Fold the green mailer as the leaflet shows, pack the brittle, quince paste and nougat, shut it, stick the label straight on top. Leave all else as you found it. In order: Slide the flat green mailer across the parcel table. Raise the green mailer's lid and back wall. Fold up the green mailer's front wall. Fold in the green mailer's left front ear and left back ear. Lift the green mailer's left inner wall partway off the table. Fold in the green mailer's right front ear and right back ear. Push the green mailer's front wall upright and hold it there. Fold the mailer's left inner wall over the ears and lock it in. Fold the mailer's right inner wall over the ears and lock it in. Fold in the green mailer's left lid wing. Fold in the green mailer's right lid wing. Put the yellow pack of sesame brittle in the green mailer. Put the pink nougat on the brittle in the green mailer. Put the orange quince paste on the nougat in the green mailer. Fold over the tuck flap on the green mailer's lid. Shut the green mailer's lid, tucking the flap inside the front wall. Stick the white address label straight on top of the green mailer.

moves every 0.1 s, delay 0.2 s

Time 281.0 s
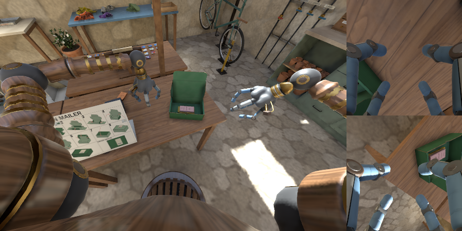C556 R597635357453587517466465587080t500450679i550500679m500550679r451500679e673576250 L454650391501600499402500480098t500559679i559500679m500441679r441500679e367566333

L453504525501509500500t500502500i502500500m500499500r498500500e489503489
L453504524501509500500e491502491
L452505523501509501500m500499500e494504494
L452503523501509501500e496501496
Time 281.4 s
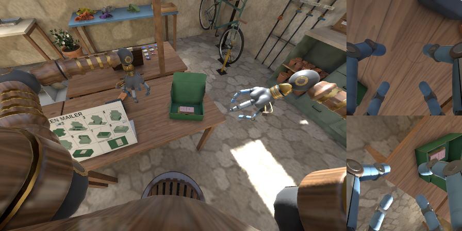C556 R597636357453587517466465587080t500450679i550500679m500550679r451500679e673577250 L433653403501600499400501495100t500560679i560500679m500440679r440500679e362568328

L453505523501509501500t500502500i501500500m500498500r499500500e499503499
L453505523501509500500e500504500
L453505523501510500500i502500500m500498500r498500500
L453505523501510501500m500498500
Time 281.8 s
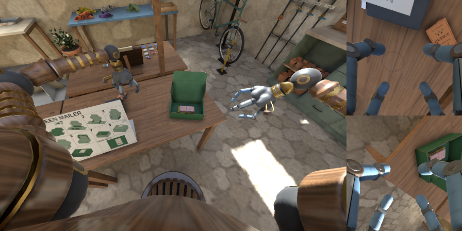C556 R597634357453587517466465587080t500450679i550500679m500550679r451500679e673576250 L412654414500600499400500510103t500561679i561500679m500439679r439500679e359568325

L457504522501508501500
L473502513501505501500
hold
L501499499
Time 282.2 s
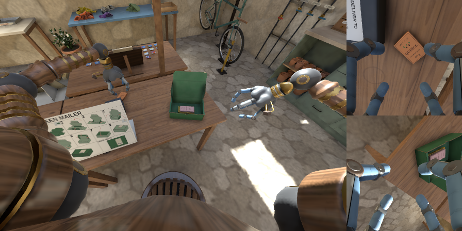C556 R597635357453587517466465587080t500450679i550500679m500550679r451500679e673576250 L392657424501600499403501524106t500563679i563500679m500437679r437500679e360571326

hold
hold
hold
hold
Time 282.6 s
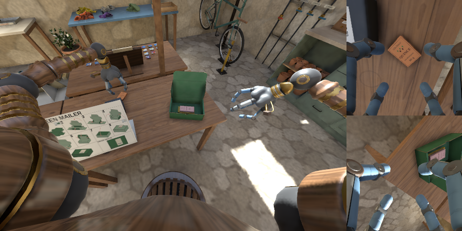C556 R597635357453587517466465587080t500450679i550500679m500550679r451500679e673576250 L390657425500600500403500526106t500563679i563500679m500437679r437500679e360571326

L501500499
hold
L501499499
hold
hold
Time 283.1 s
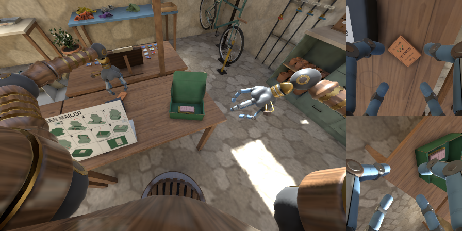C556 R597635357453587517466465587080t500450679i550500679m500550679r451500679e673576250 L390657425500600500403500526106t500563679i563500679m500437679r437500679e361571326

L499515500500506500500i500499500m500501500r501500500e506506506
L498531500500512500500e508516507
L499536500500511500500e508520505
L499533500501507500500e507519504
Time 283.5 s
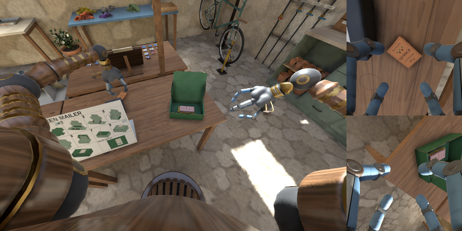C556 R597635357453587517466465587080t500450679i550500679m500550679r451500679e673577250 L390662426500600499405500532106t500563679i563500679m500437679r437500679e361572327

L500526500501504500500e507516504
L500520499e506513503
L500516498e505510503
L499512499
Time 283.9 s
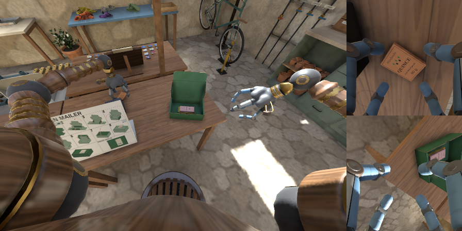C556 R597635357453587517466465587080t500450679i550500679m500550679r451500679e673577249 L390676426500600499409500541106t500563679i563500679m500437679r438500679e364580328

L499506499
L500502499
Lr499500500
Lt500497500i497500500m500503500r503500500
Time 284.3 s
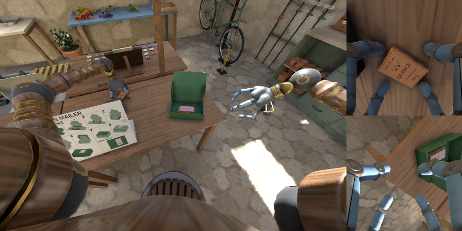C556 R597635357453587517466465587080t500450679i550500679m500550679r451500679e673576250 L390680426500600500409500541106t500563679i563500679m500437679r438500679e364582328

Lt500491500i492500500m500508500r508500500
Lt500487500i488500500m500512500r512500500
Lt500487499i488500500m500512500r512500500
Lt500487500i488500500m500512500r512500500
Lt500487500i501500500m500512500r512500500
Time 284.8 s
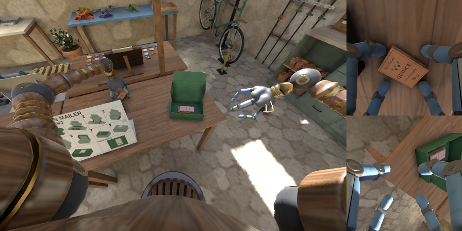C556 R597635357453587517466465587080t500450679i550500679m500550679r451500679e673577250 L390680426500600500409500541092t500555679i558500679m500443679r443500679e364583328

Lt500489500m500512500r499500500
Lt500494500m500506500
Lt500497500m500505500
Lt500498499i496501499m500502499r505500499
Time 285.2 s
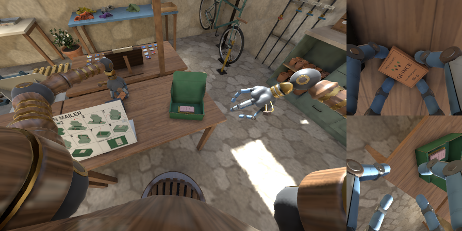C556 R597635357453587517466465587080t500450679i550500679m500550679r451500679e673577250 L390680426500600500409500541062t500539679i554500679m500457679r451500680e364582328

Lt500493497i489501498m500509497r514500497
Lt500489495i482501495m500515494r519500495
Lt500488495i481500495m500517493r519500494
hold
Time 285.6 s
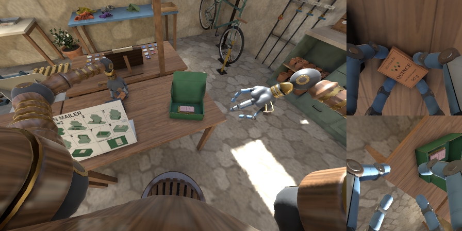C556 R597635357453587517466465587080t500450679i550500679m500550679r451500679e673576250 L390680426500600500409500541055t500536678i553500679m500462678r452500678e364582328

L500499498m500515494
L500495498
L500490499
L500484500
L500480499
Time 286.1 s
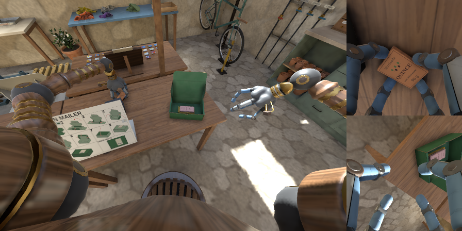C556 R597635357453587517466465587080t500450679i550500679m500550679r451500679e673576249 L390680426500600500409500541053t500536678i552500678m500462678r452500678e364582328

L500474499
L500470499e499484502
L500468499e500481504
L500469499
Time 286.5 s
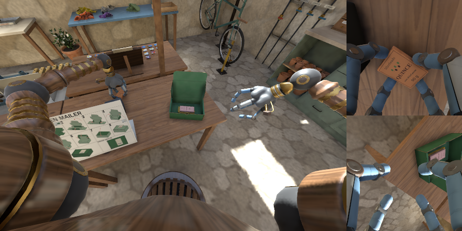C556 R597635357453587517466465587080t500450679i550500679m500550679r451500679e673576249 L390671426500600500409500541053t500536678i552500678m500462678r452500678e363578327

L500480499
hold
hold
hold
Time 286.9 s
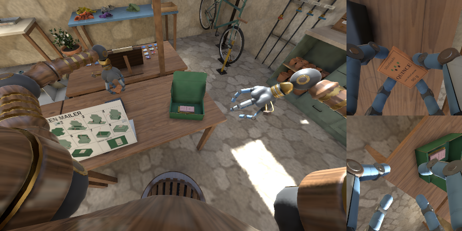C556 R597635357453587517466465587080t500450679i550500679m500550679r451500679e673576250 L390660426500600500409500541053t500536678i552500678m500462678r452500678e361571327

hold
Li482499495r518502495
hold
hold
hold
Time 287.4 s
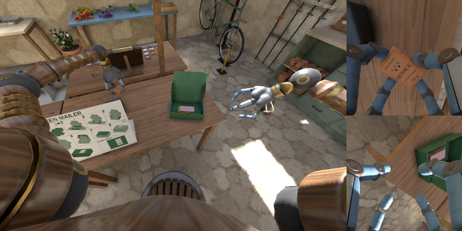C556 R597635357453587517466465587080t500450679i550500679m500550679r451500679e673576249 L390660426500600500409500541053t500536678i552500678m500462678r452500678e361571327

L507486494500498500500
L517475489500496500500
L529479484500493500500e498489498
L539491479500491500500e501494502
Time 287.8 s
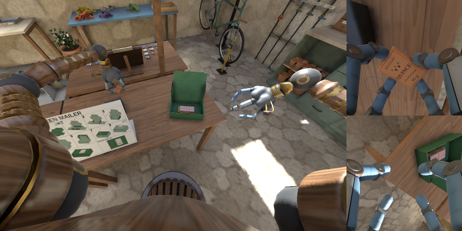C556 R597635357453587517466465587080t500450679i550500679m500550679r451500679e673576249 L391658425500600499408500540054t500536678i552500678m500462678r452500679e361570326

L543497477499490500500e502497502
L543497477499490500500e504500504
L543496477500490499500m501515494r518501494e504499504
L543496477500490499500e505499505
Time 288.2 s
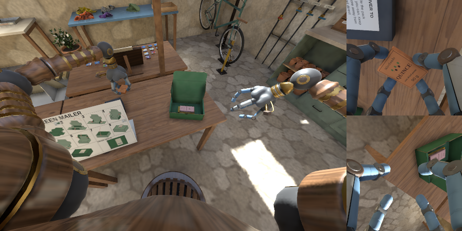C556 R597634357453587517466465587080t500450679i550500679m500550679r451500679e673576250 L406652417499600500404499528054t500536678i552500678m500462678r452500679e359566325

L543497476499490499500e509500510
L543497477499491499500e510500510
L543496477499491500500e511502511
L542496476500490500500e512501512
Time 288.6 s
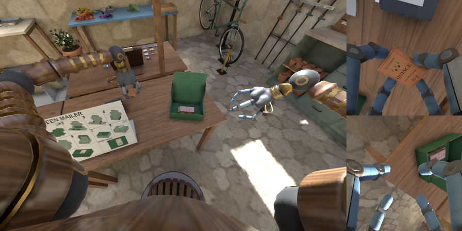C556 R597635357453587517466465587080t500450679i550500679m500550679r451500679e673577250 L425652408499600500401499512053t500536678i552500678m500462678r452500678e361566327

L542498475499490499500e512501512
L541496475499490499500
L540497473500490499500
L538498471500490499500
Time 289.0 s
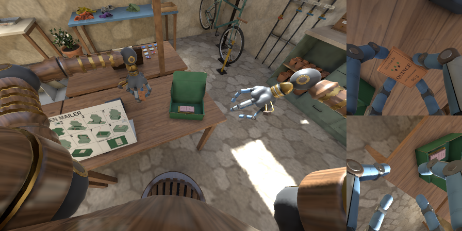C556 R597634357453587517466465587080t500450679i550500679m500550679r451500679e673576250 L444650397499600500400499497053t500536678i552500678m500462678r452500678e365564331

L536499468499490500500e514502512
L535499467499490500500e516501513
L536499468500490499500e519503514
L536500470500490499500e521505515
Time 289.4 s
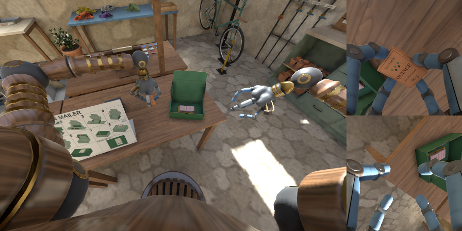C556 R597634357453587517466465587080t500450679i550500679m500550679r451500679e673576250 L461649385499600500402499481053t500536678i552500678m500462678r452500678e370565336

L536498475499491499500e525503517
L538499481499491500500
L540499488500490500500t501490496m502515494
L542500493500490499500
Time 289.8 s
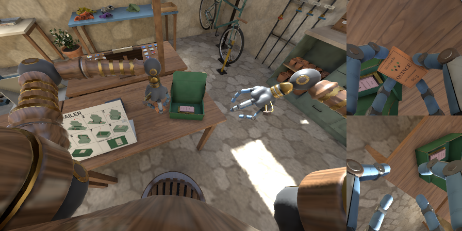C556 R597635357453587517466465587080t500450679i550500679m500550679r451500679e673577250 L478650373499600500406500466053t500536678i552500678m500462678r452500678e379567343

L544499500499490499500e540504520
L545499505499490499500e545501520
L546499507500490499500
L547499508501490499500
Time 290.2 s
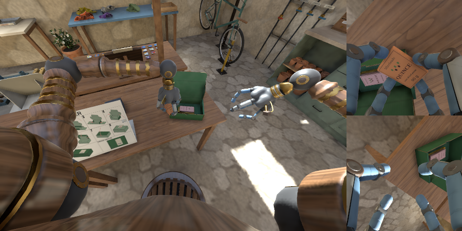C556 R597635357453587517466465587080t500450679i550500679m500550679r451500679e673576250 L496650370499600499412499452054t500536678i553500678m501462678r452500678e395569352

L546498508501491499500
L542499508501491500500e543502510
L526499504e529498506
L508499501501498499500
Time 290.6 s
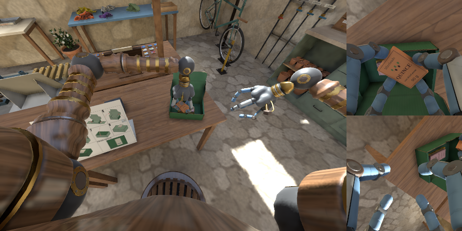C556 R596634357453587517466465587080t500450679i550500679m500550679r451500679e673576250 L517649374500600499421499439054t500536678i553500678m501462678r452500678e415570358

hold
hold
hold
hold
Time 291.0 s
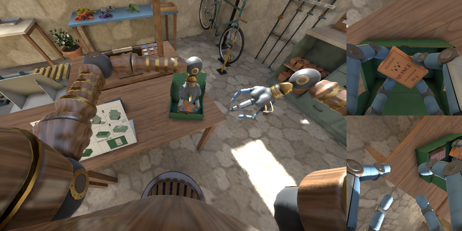C556 R596635357453587517466465587080t500450679i550500679m500550679r451500679e672576250 L524650375499600499424499435054t500536678i553500678m501462678r452500678e421570360

L500504511
L500509523
L500513524t501490496i481499494m501514494r518503494
L500517518
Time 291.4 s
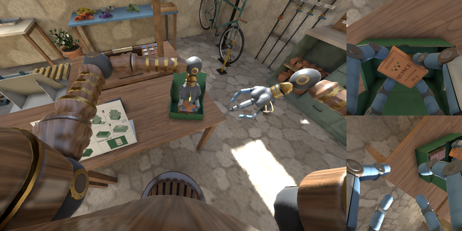C556 R596635357453587517466465587080t500450679i550500679m500550679r451500679e672576250 L524651377500600500424500435054t500536678i553500678m501462678r452500678e422571360

L500522511e507511500
L500525506e508512500
L499524503e505514499
L499521501e504512499
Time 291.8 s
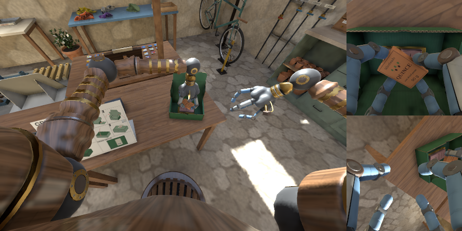C556 R596635357453587517466465587080t500450679i550500679m500550679r451500679e672576249 L525659386500600499424499435053t500536678i552500678m500463678r452501678e424575360

L499516500
L499513500
L499511499
L499509499t501492497i486499496m501510496r514501495
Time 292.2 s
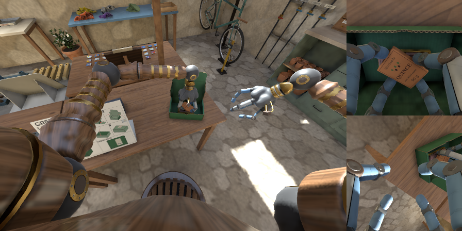C556 R596635357453587517466465587080t500450679i550500679m500550679r451500679e672576250 L525669387500600499424499435053t500536678i552500678m500463678r452501678e426580359

L499504499t500497499i495500499m500504499r505500499
Lt500501500i501500500m500499500r499500500
L499499499t500501500i501500500m500499500r499500500
Lt500502500i501500500m500498500r498500500
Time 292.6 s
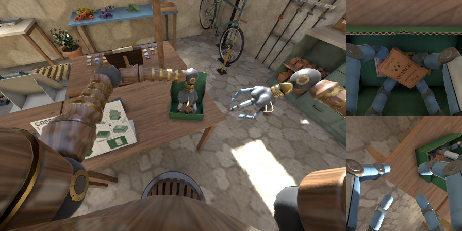C556 R596635357453587517466465587080t500450679i550500679m500550679r451500679e672576250 L525673387500600500424500435054t500536678i553500678m500462678r452500678e426582359

Lt500502500i502500500m500498500r498500500
Lt500508500i506500500m500492500r494500500
Lt500516500i512500500m500486500r489500500
Lt500517500i511500500m500485500r489500500
Li506500500r494500500
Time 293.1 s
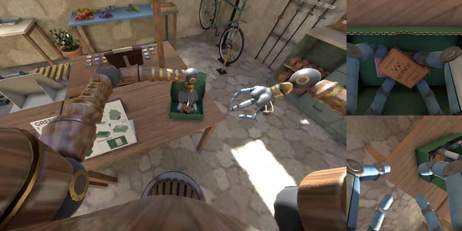C556 R596635357453587517466465587080t500450679i550500679m500550679r451500679e672576250 L525673387500600500424500435066t500542679i558500679m500457678r447500679e426582359

Li501500500r499500500
Li497500500m500497500r503500500
Li496500500r504500500
Li495500500
Li495500500
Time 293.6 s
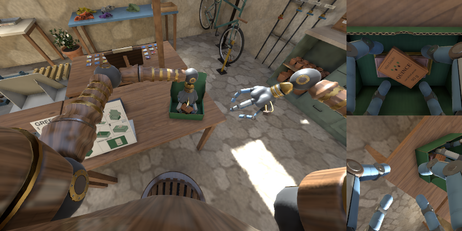C556 R596635357453587517466465587080t500450679i550500679m500550679r451500679e672576250 L525673387500600500424500435094t500557679i565500679m500444678r440500679e426583359

Li495500500
hold
hold
hold
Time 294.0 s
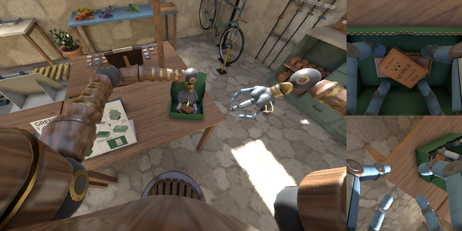C556 R596635357453587517466465587080t500450679i550500679m500550679r451500679e672576250 L525673387500600500424500435094t500557679i560500679m500443678r443500679e426583359

hold
L498499499
hold
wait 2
L499490499
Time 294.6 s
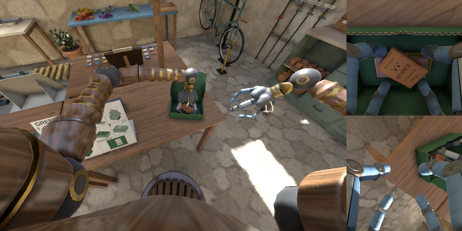C556 R596635357453587517466465587080t500450679i550500679m500550679r451500679e672576250 L525673387500600500424500435094t500557679i558500679m500443678r443500679e426582359

L499479499
L499470497e499485502
L498466494e500479503
L498464487
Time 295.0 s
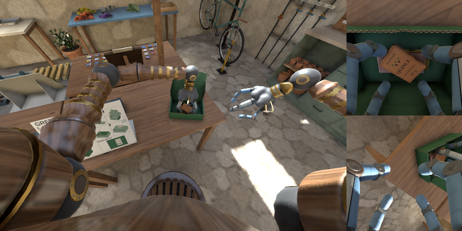C556 R596635357453587517466465587080t500450679i550500679m500550679r451500679e672576250 L525667387500600500424500435095t500557679i558500679m500443678r443500679e425581359

L498465477
L496471465
L495477460e492489499
L496488472
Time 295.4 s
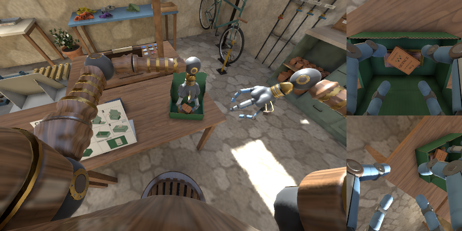C556 R596635357453587517466465587080t500450679i550500679m500550679r451500679e672576250 L524652380500600500424500435095t500557679i558500679m500443678r443500679e422572360

L499496489
hold
hold
hold
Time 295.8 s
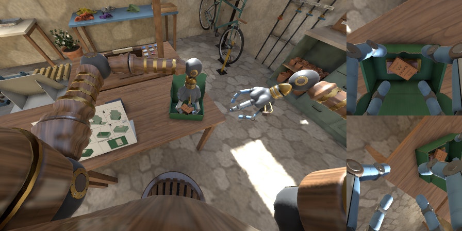C556 R596636357453587517466465587080t500450679i550500679m500550679r451500679e673577250 L523649371500600500424500435095t500557679i558500679m500443678r443500679e420570360

hold
R499496499 L499497499
R499491499e500493502 L499491499e502493500
R499483499e500484502 L499483500e502484500
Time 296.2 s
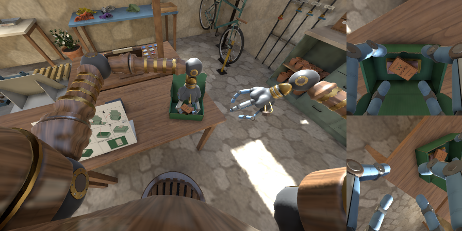C556 R596636357453587517466465587080t500450679i550500679m500550679r451500679e672577250 L523649370500600500424500435095t500557679i558500679m500443678r443500679e420570360

R499476499e500479503 L499476499e502479500
R498474499e500479503 L498474498e502479500
R498474499e500479503 L499475499e502479500
R499477499e500479503 L499477500e503479500
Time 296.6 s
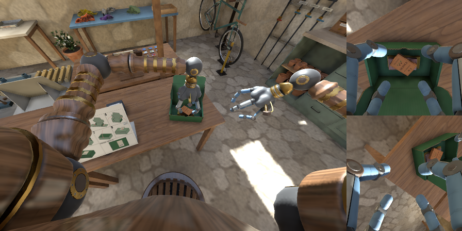C556 R596635357453587517466465587080t500450679i550500679m500550679r451500679e672578250 L523647370500600500424500435095t500557679i558500679m500443678r443500679e420571360

R499480499e500481502 L499480499e503481500
R499481499e499482502 L499482499e502482500
R499486499e499484502 L499486499e502485501
R499494499 Le501493500
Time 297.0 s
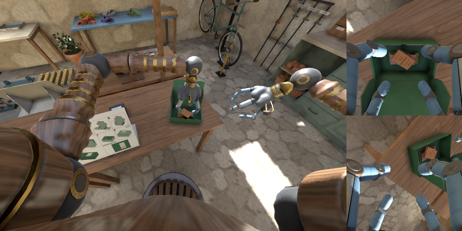C556 R596635357453587517466465587080t500450679i550500679m500550679r451500679e672578250 L523647370500600500424500435095t500557679i558500679m500443678r443500679e420571360

hold
hold
hold
hold
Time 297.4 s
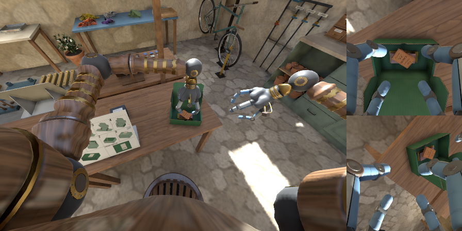C556 R596637357453587517466465587080t500450679i550500679m500550679r451500679e672577250 L523649371500600500424500435095t500557679i558500679m500443678r443500679e420571360

L477505499501503499500
L455511499502505498500t500497499i495500499m500505499r505500499e457505489
L445514499502505497500t500498500i498500500m500501500r502500500e448506484
R496497499500501500500 L446514500502505497500t500497500i496500500m500504500r504500500e449507481
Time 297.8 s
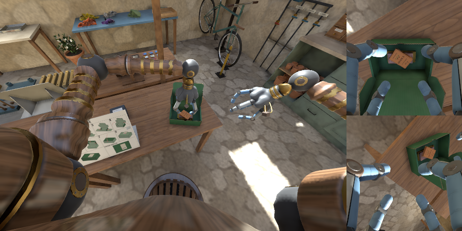C556 R596637357453587517466465587080t500450679i550500679m500550679r451500679e672577249 L517651371501600501422501437095t500557679i558500679m500443678r443500679e415571359

R489497500500507499500 L448514500501505498500t500492499i489500498m500511498r511500498
R481498502500514499500t500501500i499500500m500499500 L450513500501505498500t500501500i500500501m500499500r500499500
R477497503499517499500 L452512503502505498500t500497499i495500499m500504499r505500499e455506474
R476496502499518500500 L455513507502506497500t500502501i502500501m500497501r497500501e460503474
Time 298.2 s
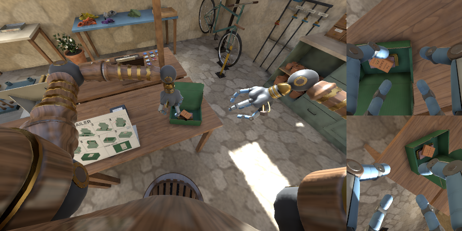C556 R594635357455587520473465590080t500450679i550500679m500550679r451500679e673576250 L495656371505600503418506444081t500551678i550500678m500450677r450500678e392573350

R475497502499517500500 L461511514501509497500t500499501i501500500m500499501r498500501
R476497502500517499500i499500500 L467509521500511497500i501500501m500500501r499500501
R477497503500517499500r501500500e497489521 L475507531500512497500t500499500i497500500m500502500r503500500
R476497503499517500500e496490525 L482506538501513496500t500495498i491500498m500508498r509500498
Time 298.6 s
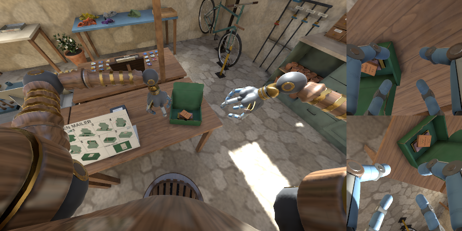C556 R584635359462588530497467594078t500451679i549500679m500549679r451500679e673573254 L477662376510599504412511454084t500552679i551500678m500448678r449500678e374576338

R476496504499517500500 L488504543501515496500t500499500i499500500m499500500r501500500
R475495506499517499500t500501500m500499500r501500500 L494503546501517496500t500496499i496500499m500504499r504500499
R473495509499516499500t500503499i495500499m500495499r504500499 L499504545502517495500t500501501i503500501m500498501r497500501e517508512
R471494513499515500500t500501500i499500500m500499500r501500500 L503505542503516495500t500499500i497500500m500502500r503500500e519508513
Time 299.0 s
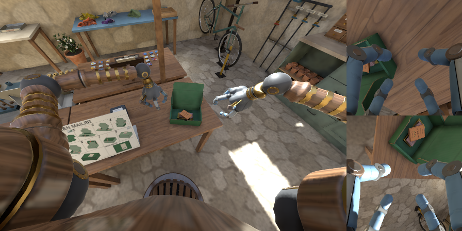C556 R574634362472589537522468592078t500451679i548500679m500549679r451500679e671569263 L470665393517599502405517474078t500550678i547500678m500452677r454500678e371578335

R470491518500515500500 L508505538504516494500t500495499i491500498m500508499r509500498e521512513
R468489521500514499500i501500500m500500501 L513506534505516493500t500501501i501500501m500498501r499500501e522515512
R466488525499514499500i501500500m500501500 L517507530506516493500t500497499i497500499m500504499r504500499e523516511
R465487529499513499500t500501500 L520508528506515493500t500501501i504500502m500498502r496500502e525517511
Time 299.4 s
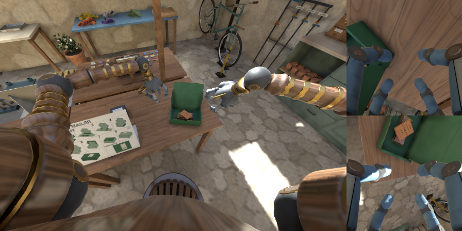C556 R562631369482589541543469585075t500452679i546500679m500547679r453500678e665567283 L473667411525597499403525500071t500547678i542500677m500455677r458500677e379582340

R465487531500513499500 L522508526506515492500t500499500i498500500m500502500r501500500e526517511
R464487531500513499500t500501500m500499500 L522508526507515492500t500496500i494500499m500506499r506500499
R464486531500512500500t500503499i495500499m500494499r504500499e456491548 L523508525507515492500t500501500i501500500m500500501r499500500
R464486531500512500500t500501500i499500500m500499500r501500500e454489544 L524508524507515492500t500497499i495500499m500505499r505500499
